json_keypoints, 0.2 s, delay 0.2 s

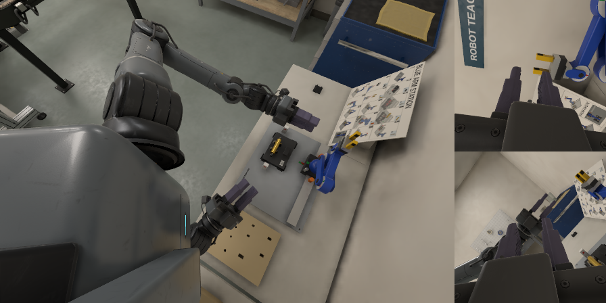R 232 146 1082, 76 58 30, 61 -47 -64, 30. L 463 330 1083, 81 -59 0, 0 0 -100, 25. Base. Head 85 68. Camera 165 57 1595, 3 37 -93, 100 -9 0
{"right": {"points": [140.8, 76.4, 1045.9, 216.8, 157.4, 1097.9, 247.4, 133.8, 1065.4]}, "left": {"points": [366.0, 400.0, 1082.9, 463.1, 329.5, 1060.3, 463.2, 329.7, 1105.6]}, "base": [0.0, 0.0, 0.000], "head": [1.482, 1.191]}

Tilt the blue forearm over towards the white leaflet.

{"right": {"points": [141.8, 75.7, 1046.1, 217.7, 156.7, 1098.1, 248.4, 133.1, 1065.7]}, "left": {"points": [404.5, 371.4, 1015.7, 501.5, 300.9, 987.9, 501.8, 301.2, 1043.2]}, "base": [0.2, -0.1, 0.000]}
